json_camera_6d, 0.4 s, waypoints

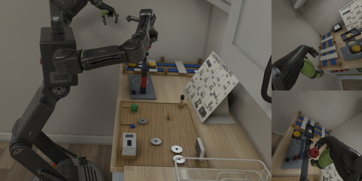R 65 -251 1527, -3 90 43, 29 -41 87, 49, tips 15 15 124, 24 78 125, 6 79 125, -10 41 65, -21 39 60. L -169 -459 1777, 11 85 52, -93 27 -26, 60, tips 15 -10 124, 24 -84 126, 6 -85 126, -10 -40 66, -21 -39 59. Base. Camera 1667, 5 -89 -46
{"right": {"position": [0.065, -0.251, 1.527], "rotation": [-0.957, -0.150, 0.248, 0.288, -0.406, 0.867], "gripper": 0.049, "thumb": [0.015, 0.015, 0.124], "index": [0.024, 0.078, 0.125], "middle": [0.006, 0.079, 0.125], "ring": [-0.010, 0.041, 0.065], "little": [-0.021, 0.039, 0.060]}, "left": {"position": [-0.169, -0.459, 1.777], "rotation": [0.359, 0.452, -0.817, -0.927, 0.271, -0.258], "gripper": 0.060, "thumb": [0.015, -0.010, 0.124], "index": [0.024, -0.084, 0.126], "middle": [0.006, -0.085, 0.126], "ring": [-0.010, -0.040, 0.066], "little": [-0.021, -0.039, 0.059]}, "base": [0.000, 0.000, 0.000]}

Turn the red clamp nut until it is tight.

{"right": {"position": [0.062, -0.252, 1.530], "rotation": [-0.924, -0.189, 0.332, 0.382, -0.393, 0.837], "gripper": 0.049, "thumb": [0.015, 0.015, 0.124], "index": [0.024, 0.079, 0.125], "middle": [0.006, 0.078, 0.125], "ring": [-0.010, 0.041, 0.065], "little": [-0.021, 0.039, 0.060]}, "left": {"position": [-0.169, -0.459, 1.777], "rotation": [0.359, 0.451, -0.817, -0.927, 0.271, -0.258], "gripper": 0.060, "thumb": [0.015, -0.010, 0.124], "index": [0.024, -0.085, 0.126], "middle": [0.006, -0.085, 0.126], "ring": [-0.010, -0.040, 0.066], "little": [-0.021, -0.039, 0.059]}, "base": [0.000, 0.000, 0.000]}
